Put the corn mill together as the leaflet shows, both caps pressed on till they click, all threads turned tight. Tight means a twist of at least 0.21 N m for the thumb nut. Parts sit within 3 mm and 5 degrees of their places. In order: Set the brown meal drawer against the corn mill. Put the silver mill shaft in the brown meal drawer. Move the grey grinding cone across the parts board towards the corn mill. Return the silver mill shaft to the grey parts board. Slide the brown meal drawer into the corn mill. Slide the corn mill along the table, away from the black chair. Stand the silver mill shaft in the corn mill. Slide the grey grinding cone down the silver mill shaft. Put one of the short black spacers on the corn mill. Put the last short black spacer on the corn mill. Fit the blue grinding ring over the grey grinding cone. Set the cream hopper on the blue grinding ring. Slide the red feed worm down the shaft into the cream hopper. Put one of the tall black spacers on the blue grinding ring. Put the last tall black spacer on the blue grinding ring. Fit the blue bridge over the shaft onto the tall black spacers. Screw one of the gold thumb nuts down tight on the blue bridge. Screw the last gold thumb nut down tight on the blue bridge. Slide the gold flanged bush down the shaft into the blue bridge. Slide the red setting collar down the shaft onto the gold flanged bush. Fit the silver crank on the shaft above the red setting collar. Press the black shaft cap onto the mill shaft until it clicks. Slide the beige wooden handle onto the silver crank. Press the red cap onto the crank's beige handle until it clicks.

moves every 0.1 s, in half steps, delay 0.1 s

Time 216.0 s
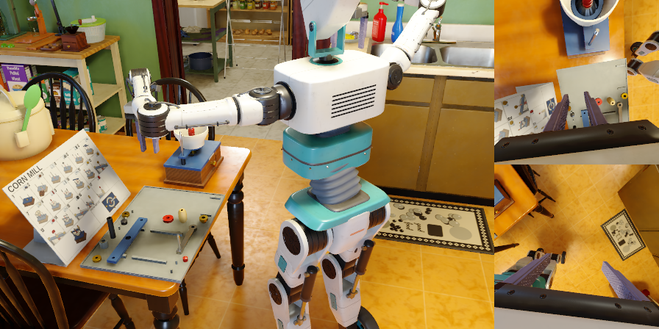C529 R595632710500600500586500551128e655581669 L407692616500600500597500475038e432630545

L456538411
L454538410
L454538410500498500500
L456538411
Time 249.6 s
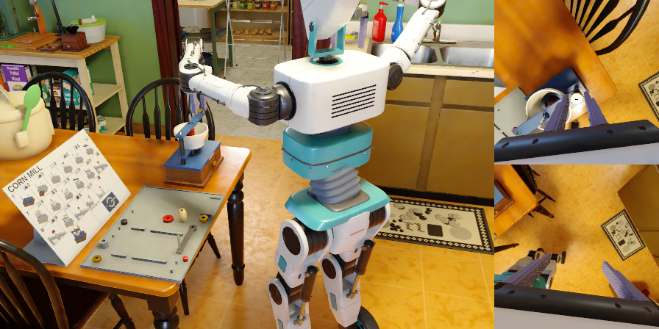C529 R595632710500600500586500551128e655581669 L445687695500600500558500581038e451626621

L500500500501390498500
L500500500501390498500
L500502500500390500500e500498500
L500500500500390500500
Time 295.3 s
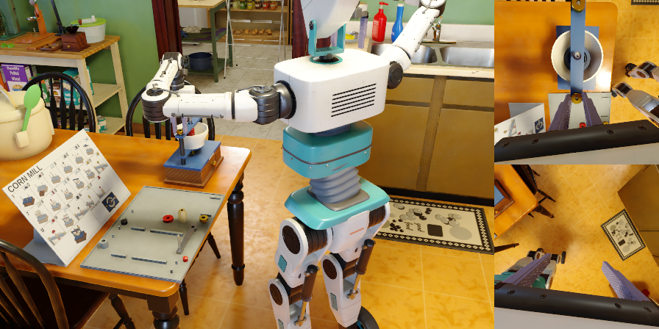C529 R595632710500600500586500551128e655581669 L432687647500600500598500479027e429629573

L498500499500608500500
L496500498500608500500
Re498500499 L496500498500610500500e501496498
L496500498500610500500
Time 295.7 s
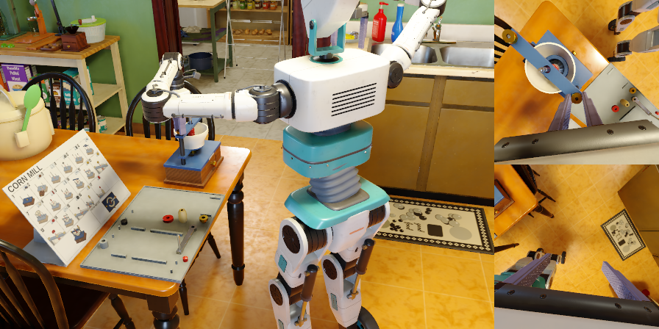C529 R595632710500600500586500551128e656581669 L432687647501600500551500414027e429629573

L496500498500610500500
L496500498501610503500
L496500498501610503500e498498499
L496500498500610500500
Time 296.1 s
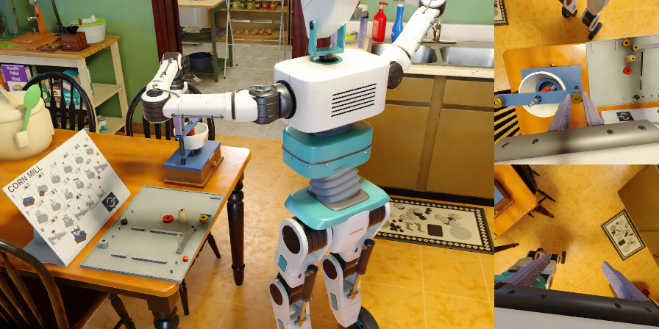C529 R595632710500600500586500551128e655581669 L432687647500600500470500404027e429629573

L498500499500608500500
L497500501500608500500
L497500501502606501510e498496499
L497500501502580501500
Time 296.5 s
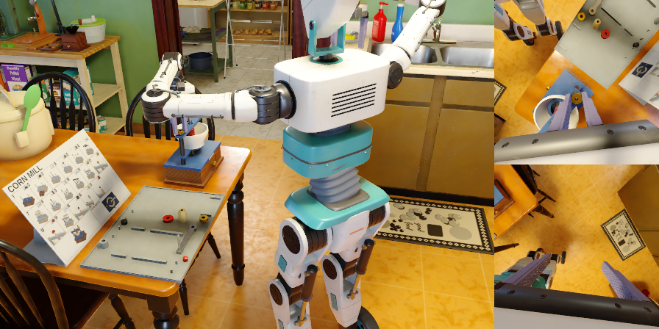C529 R595632710500600500586500551128e655581669 L432687647500600499410500456027e429630573

L497500501500548500500
L497500501500522500500
hold
hold
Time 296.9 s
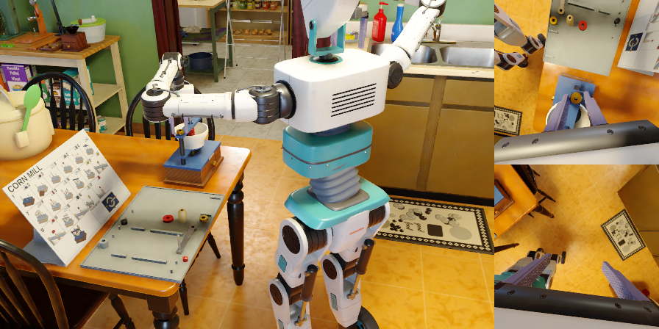C529 R595632710500600500586500551128e655581669 L431687647500600500401500487037e429629573

L501500498500500500500
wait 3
L502500501500478500500
L502500501500450500500
L500500500500422500500
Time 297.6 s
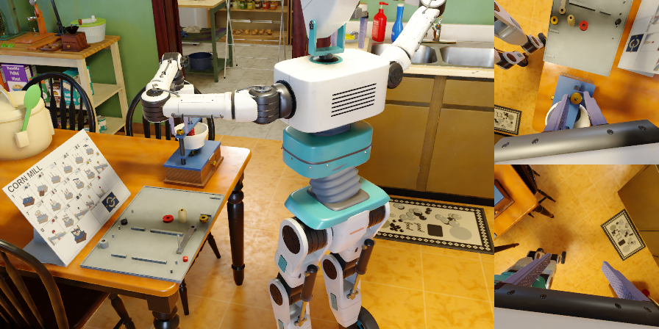C529 R595632710500600500586500551128e656581669 L431687647500600500402500481037e429629573

Re498500499 L500500500500402500500e501496498
L500500500500392500500
L500500500500390500500
L499500502500390500500
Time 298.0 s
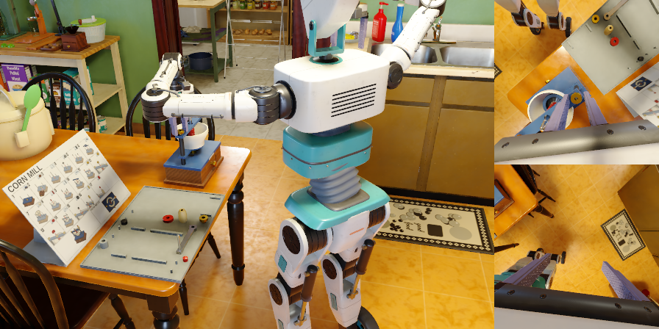C529 R595632710500600500586500551128e655581669 L431687647500600500436500423037e429629572

Re498500499 L500500500500390500500e500496500
L500500500500390500500
L500500500500390500500
L500500500500390500500
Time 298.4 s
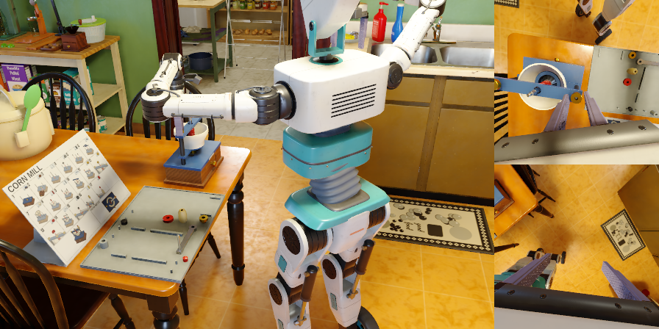C529 R595632710500600500586500551128e655581669 L431687647500600500513500401037e429629572

L500500500500390500500e500496500
Re501504503 L500500500500390500500
L500500500500390500500
Re500504500 L500500500498392499500e500496500
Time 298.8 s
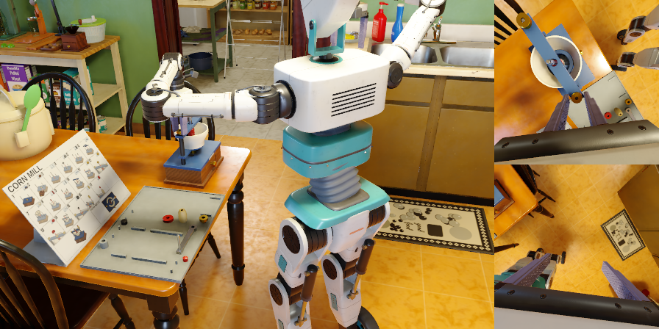C529 R595632710500600500586500551128e655581669 L431687647500600500582500443037e429629572

L500498500501392498500
L500500500500390500500
L500502500498390499500
L500500500500390500500
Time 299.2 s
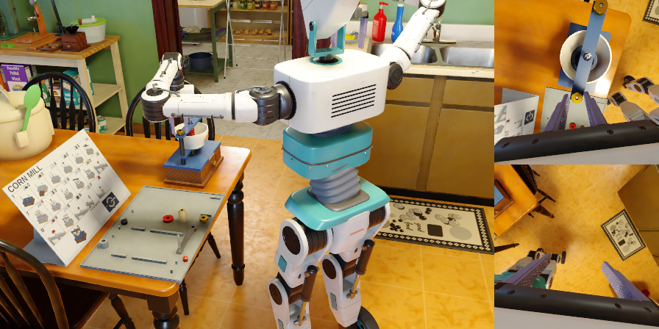C529 R595632710500600500586500551128e655581669 L431687647500600500598500521037e429629572

L500500500500390500500e502496496
L500500500501390498500
L500500500501390498500
L500500500500390500500
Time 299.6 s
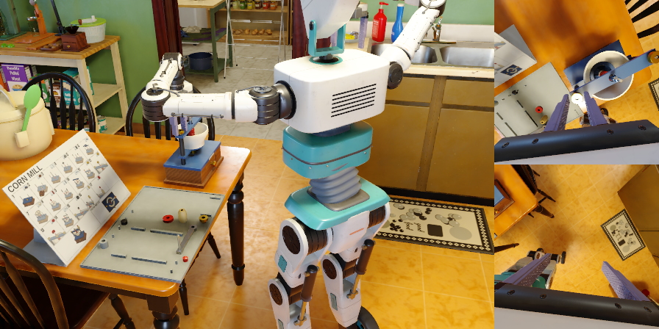C529 R595632710500600500586500551128e655581669 L431687647500600500550500586037e429629573

Re498500499 L500498500500390500500e500496500
L500500500500390500500
L500500500500390500500
L500500500500390500500
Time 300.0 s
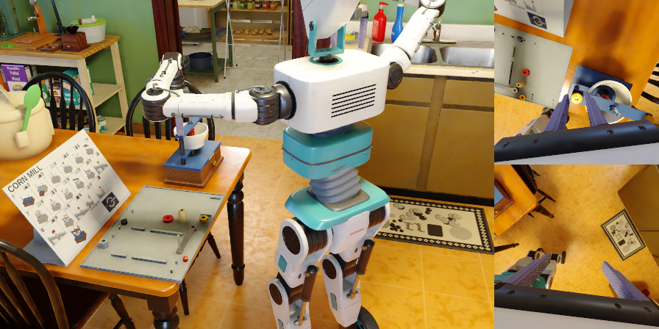C529 R595632710500600500586500551128e655581669 L431687647500600500470500595037e429628572

L500500500500396500463e501496498
L500500500500422500500
L500500500500450500500
L500502500500476500500
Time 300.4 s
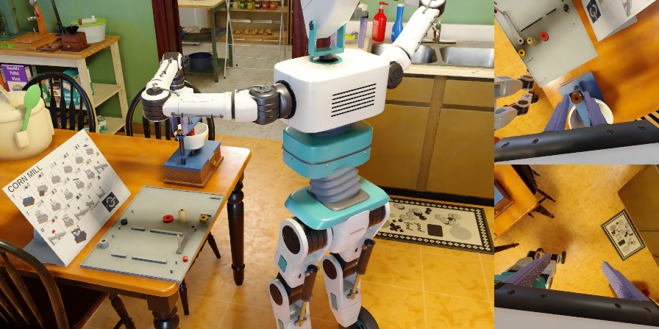C529 R595632710500600500586500551128e655580669 L431687647500600500414500551036e429628573

hold
hold
hold
hold
L500500500500524500500
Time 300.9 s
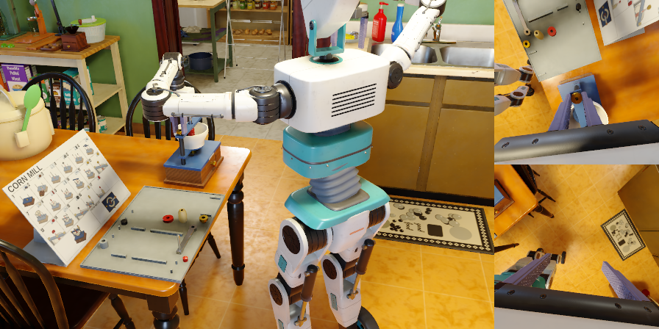C529 R595632710500600500586500551128e655581669 L431687647500600500409500542026e429628573

L500500500500550500500
L500500500500578500500
Re498500499 L500500500500598500500e501496498
L500502500500608500500
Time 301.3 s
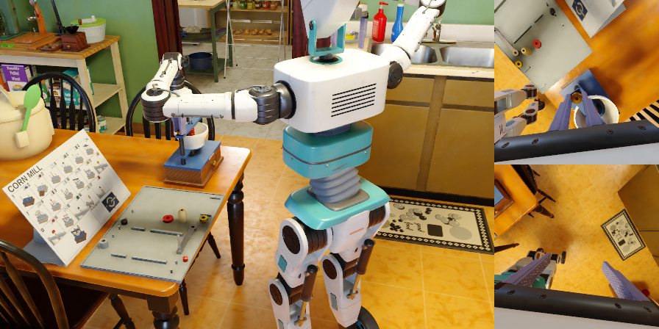C529 R595632710500600500586500551128e655581669 L431687647500600500436500577026e429629573

L500502500500610500500
L500502500500610500500
L500502500500610500500
Re498500499 L500502500500610500500e501496498
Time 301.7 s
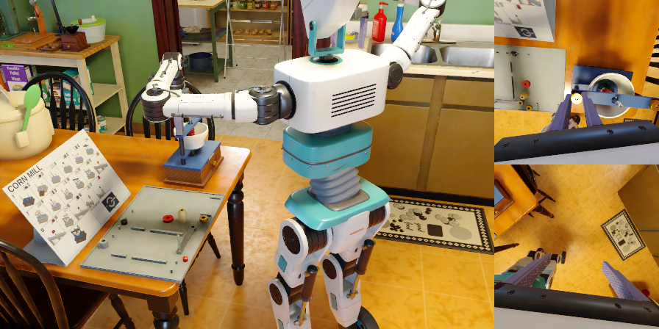C529 R595632710500600500586500551128e655581669 L431687647500600500513500599026e429629573

L500502500500610500500
L501502498500610500500
L499502497500610500500
L499502497500610500500
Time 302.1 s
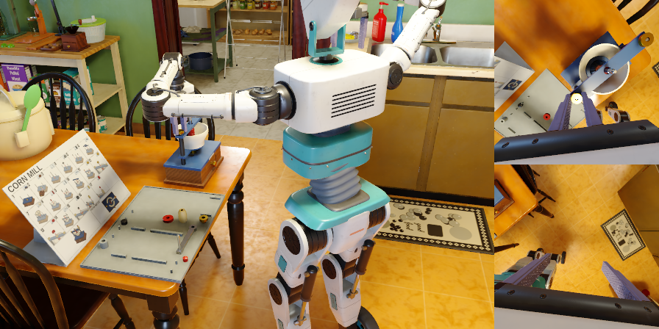C529 R595632710500600500586500551128e655581669 L431687647500600500582500557026e429629573

L499500497500610500500e503496497
L499500497500610500500
L499502497500608500500
L499502497500608500500
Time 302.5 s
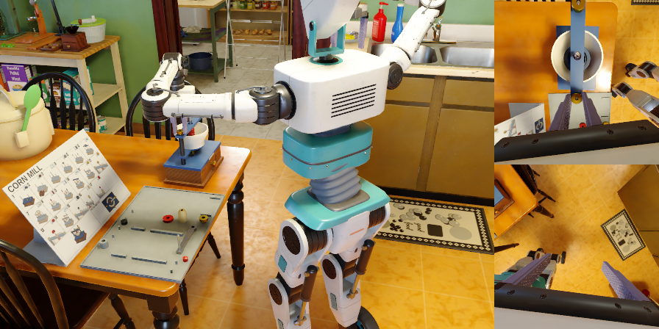C529 R595632710500600500586500551128e655581669 L432687647500600500598500479026e429629573

L497502497500610500500e500498500
L496502498500610500500
L496502498500610500500
L496502498500610500500
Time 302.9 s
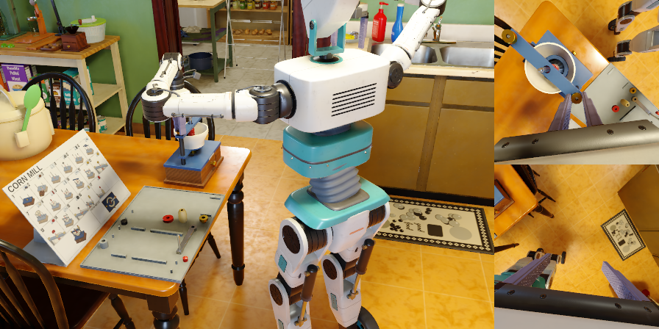C529 R595632710500600500586500551128e655580669 L432687647501600500551500414026e429629573

L496502498500610500500e498498499
L496502498499610502500
L496500498502610501500
L496500498502610501500
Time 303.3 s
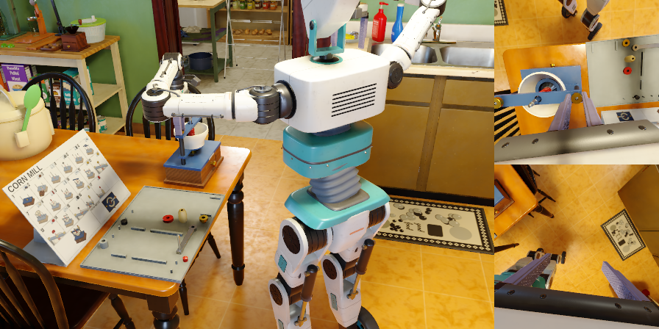C529 R595632710500600500586500551128e655580669 L432687647500600500470500405026e429629573

Re498500499 L496500500502608501500e501496498
L497500501502608501500
L497500501502604501511
L497500501502580501500
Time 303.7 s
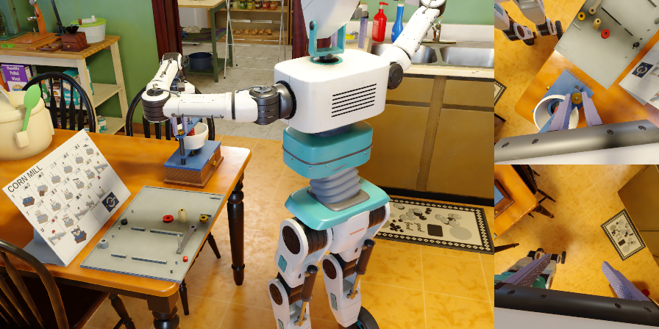C529 R595632710500600500586500551128e655580669 L432687647500600500410500456026e429629573

L497500501502550501500
L500502500500524500500
hold
L500500500
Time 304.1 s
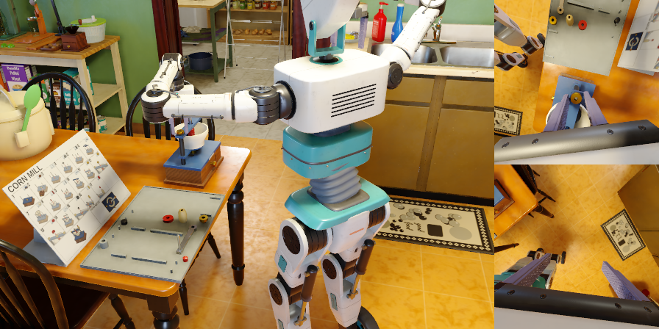C529 R595632710500600500586500551128e655580669 L431687647500600500401500488037e429629573

hold
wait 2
L500500500500476500500
L500500500500450500500
L500500500500424500500e498494499
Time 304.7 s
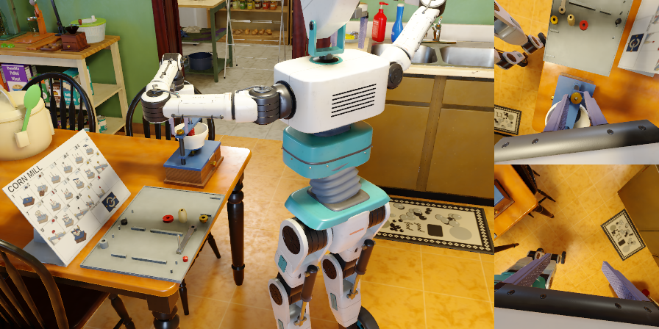C529 R595632710500600500586500551128e655580669 L431687647500600500402500481037e429630573

Re501506503 L500500500500402500500
L500500500500392500500
L500500500500390500500e499500502
L500500500500390500500
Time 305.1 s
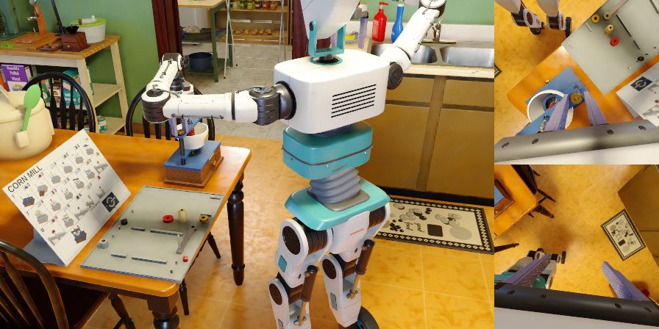C529 R595632710500600500586500551128e655581669 L431687647500600500436500423037e429630573

L500500500500390500500
Re498500499 L500500500500390500500e500496500
L500500500500390500500
L500500500500390500500
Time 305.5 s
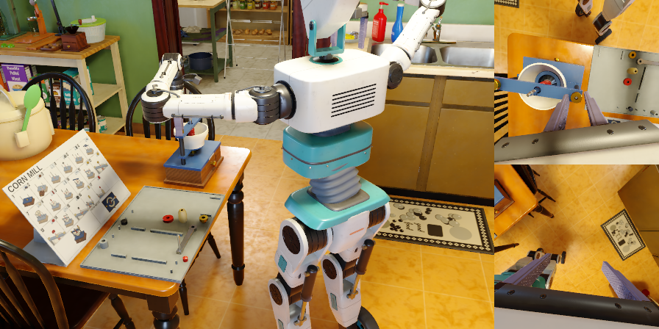C529 R595632710500600500586500551128e655581669 L431687647500600500513500401037e429629572

L500500500500390500500
L500500500500390500500e499496502
L500500500498390499500
L500500500500390500500
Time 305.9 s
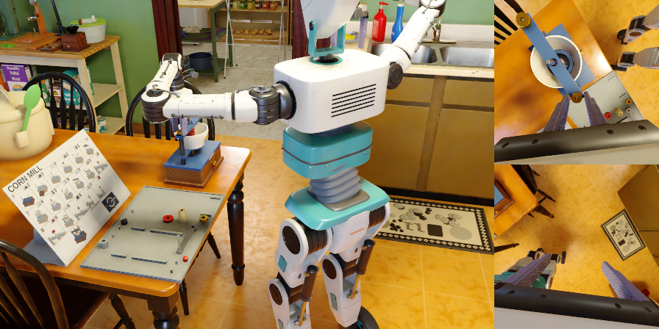C529 R595632710500600500586500551128e655580669 L431687647500600500582500443037e429629572

L502500501500390500500
Re498500499 L500500500501390498500e501496498
L500500500501392498500
L500500500500390500500
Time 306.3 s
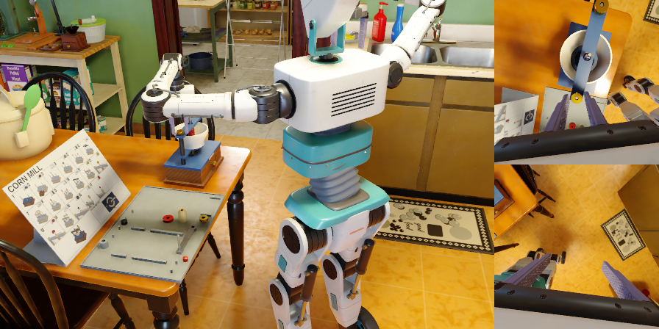C529 R595632710500600500586500551128e655580669 L431687647500600500599500512037e429629572

L500500500498390499500
Re498500499 L500500500500390500500e500496500
L500500500500390500500
L500500500500390500500
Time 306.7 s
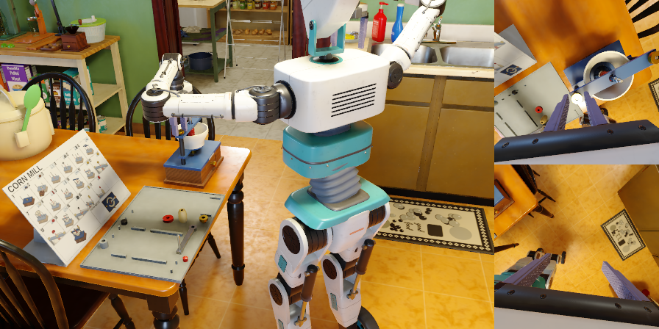C529 R595632710500600500586500551128e655580669 L431687647500600500550500587037e429629573

L500500500501390498500
L500500500500390500500
Re498500499 L500500500500390500500e501494498
L500500500500392500500
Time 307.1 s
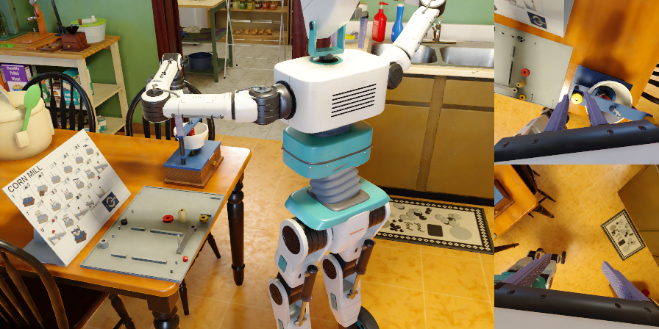C529 R595632710500600500586500551128e655580669 L431687647500600500470500595037e429629573

L500498500500396500463
L500500500500420500500
L500502500500450500500
L500500500500478500500
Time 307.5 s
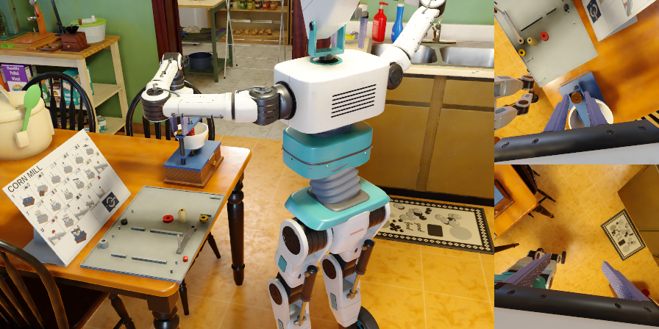C529 R595632710500600500586500551128e655580669 L431687647500600500414500551037e429629573

L500500500500494500500
hold
hold
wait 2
L500500500500522500500
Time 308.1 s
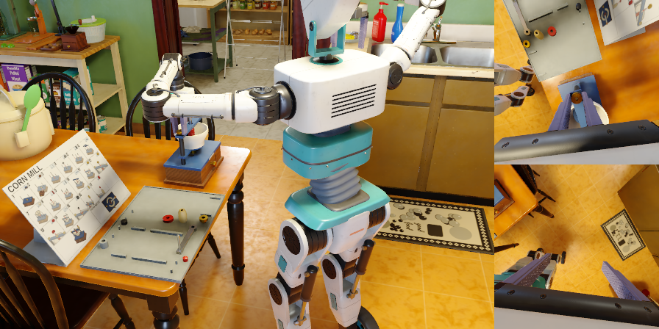C529 R595632710500600500586500551128e655580669 L431687647500600500409500542027e429629573

L500500500502550501500
L500500500502578501500e502494496
L500500500500598500500
L500500500500608500500
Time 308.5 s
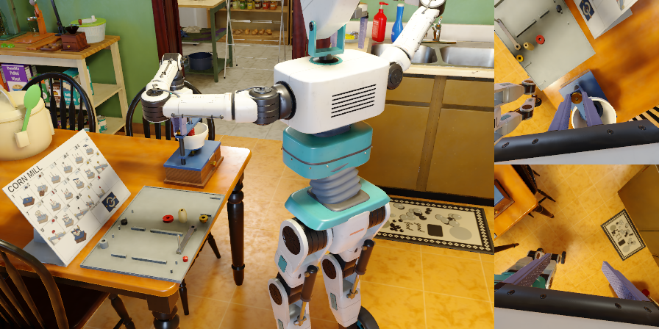C529 R595632710500600500586500551128e655580669 L431687647500600500423500563027e429629572

L500500500500610500500
L500500500500610500500
L500500500500610500500e502498496
L500500500500610500500
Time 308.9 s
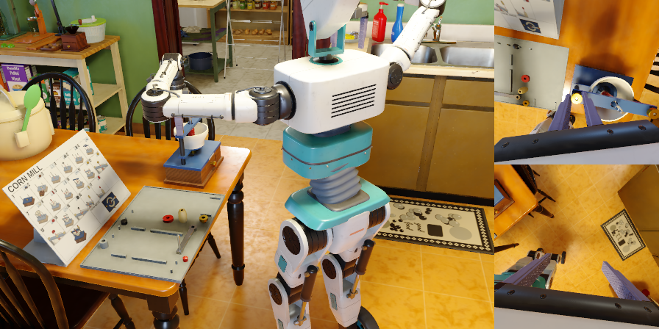C529 R595632710500600500586500551128e655580669 L431687647500600500502500600027e429629573

L500500500500610500500
L499500497500610500500
L499500497500610500500e502498496
L499500497500610500500
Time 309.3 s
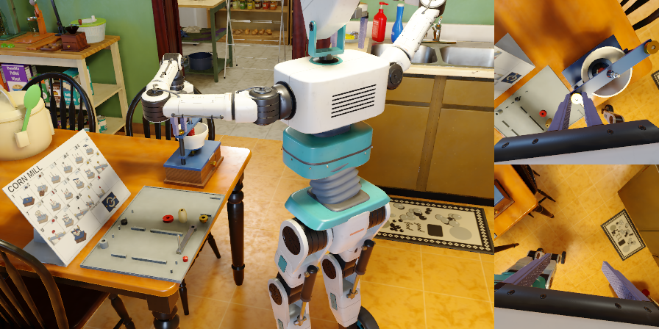C529 R595632710500600500586500551128e655580669 L431687647500600500575500566027e429629573

L499500497500610500500
L499500497500610500500e501498498
Re502506505 L499500497500610500500
L499500497500610500500
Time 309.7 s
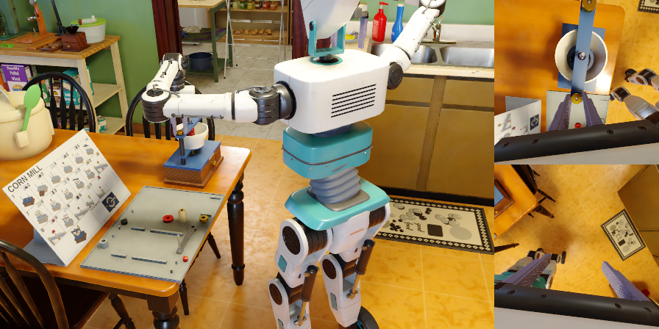C529 R595632710500600500586500551128e655580669 L432687647500600500599500489027e429629573

L498500499500608500500
L496500498500608500500e498496499
L496500498500610500500
L496500498500610500500
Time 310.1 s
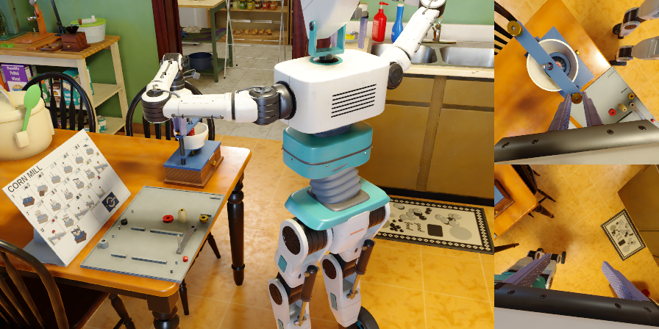C529 R595632710500600500586500551128e655581669 L432687647500600500559500420027e429629573

L496500498500610500500
Re498500499 L496500498500610500500e500496500
L496500498500610500500
L496500498500610500500
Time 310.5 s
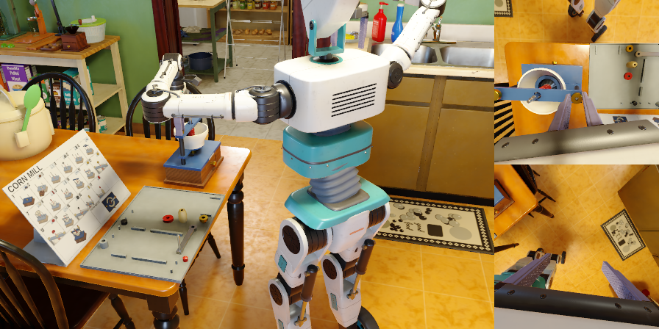C529 R595632710500600500586500551128e655581669 L432687647501600500480500402027e429629573

L498500499502610501500
L497500501502608501500
L497500501500604500510e498496499
L497500501500580500500
